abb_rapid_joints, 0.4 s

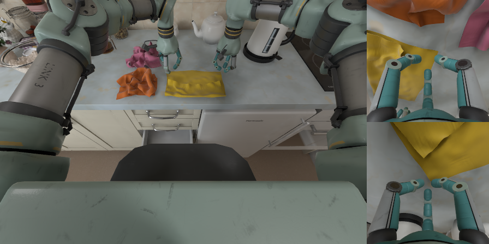R joints 101 22 -113 64 133 -94 39, 629 -190 960, 2 -5 -100, 88 48 0, 17, tips 0 -17 144, 14 8 143, -13 7 143. L joints 100 3 -120 47 -89 92 59, 642 63 953, 0 0 -100, 66 75 0, 32, tips 0 24 147, 21 -12 146, -21 -12 146. Torso joints 366. Base. Head 0 60. Camera 95 -1 1384, 50 0 -87, 0 -100 0
T_ROB_R: MoveAbsJ [101.2,21.9,-112.7,64.4,132.7,-94.2,38.7], vmax, fine, tool0;
T_ROB_R: g_MoveTo 16.5;
T_ROB_R: Set_thumb [0.0,-17.1,143.6];
T_ROB_R: Set_index [14.5,8.3,142.9];
T_ROB_R: Set_middle [-13.0,7.4,142.9];
T_ROB_L: MoveAbsJ [100.4,3.0,-119.8,46.7,-89.1,91.8,59.3], vmax, fine, tool0;
T_ROB_L: g_MoveTo 32.1;
T_ROB_L: Set_thumb [0.0,24.3,146.6];
T_ROB_L: Set_index [20.6,-12.2,146.1];
T_ROB_L: Set_middle [-20.7,-12.1,146.4];
Set_torso [366.5];
Set_base [0.0,0.0,0.0];
Set_head [-0.1,59.9];

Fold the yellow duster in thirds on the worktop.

T_ROB_R: MoveAbsJ [99.5,19.2,-113.0,58.3,135.9,-92.8,46.3], vmax, fine, tool0;
T_ROB_R: g_MoveTo 32.6;
T_ROB_R: Set_thumb [0.0,-24.1,146.6];
T_ROB_R: Set_index [21.5,12.3,146.9];
T_ROB_R: Set_middle [-21.0,12.4,146.9];
T_ROB_L: MoveAbsJ [99.5,2.8,-119.8,46.3,-89.4,90.8,61.4], vmax, fine, tool0;
T_ROB_L: g_MoveTo 32.7;
T_ROB_L: Set_thumb [0.0,24.5,146.7];
T_ROB_L: Set_index [20.8,-12.4,146.3];
T_ROB_L: Set_middle [-21.1,-12.2,146.5];
Set_base [-0.1,0.0,0.0];
